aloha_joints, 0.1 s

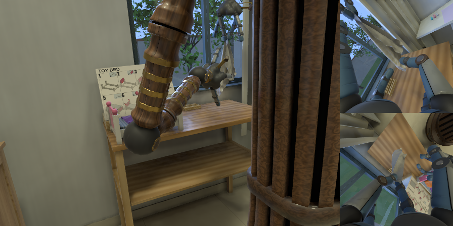R joints 59 109 -84 112 102 -82 -38, 659 -273 1191, 17 1 -99, -4 100 0, 0, tips 0 -8 181, 116 0 177, -2 7 182, -115 0 177. L joints 64 23 -110 124 15 -32 97, 587 -174 993, 60 -79 -14, -79 -61 -1, 32, tips 0 26 179, 146 0 157, 0 -25 179, -146 0 157. Torso joints 343. Base. Camera -446 514 1144, 90 -34 -26, -37 -92 -8
[1.125, 0.402, -1.920, 2.159, 0.262, -0.552, 1.701, 0.16, 0.000, 0.026, 0.179, 0.146, 0.000, 0.157, 0.000, -0.025, 0.179, -0.146, 0.000, 0.157, 1.037, 1.909, -1.469, 1.962, 1.783, -1.427, -0.662, 0.00, 0.000, -0.008, 0.181, 0.116, 0.000, 0.177, -0.002, 0.007, 0.182, -0.115, 0.000, 0.177, 0.343, 0.000, 0.000, 0.000]

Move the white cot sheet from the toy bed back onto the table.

[1.142, 0.381, -1.943, 2.150, 0.234, -0.535, 1.700, 0.16, 0.000, 0.026, 0.179, 0.147, 0.000, 0.158, 0.000, -0.026, 0.179, -0.146, 0.000, 0.157, 1.030, 1.902, -1.464, 1.960, 1.773, -1.444, -0.591, 0.00, 0.000, 0.007, 0.172, 0.116, 0.000, 0.177, 0.000, -0.015, 0.171, -0.115, 0.000, 0.177, 0.344, 0.000, 0.000, 0.000]
